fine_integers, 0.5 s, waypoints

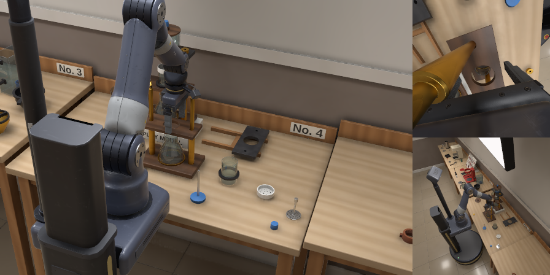R 475 18 917, 0 0 -100, -100 1 0, 102. Base. Camera -970 -592 1878, 79 27 -55, 35 -94 4
47468,1849,91693,-22081,22321,-19,10246,0,0,0

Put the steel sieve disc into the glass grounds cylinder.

45877,-4399,100613,-22917,21415,-844,10246,-4,-26,-2
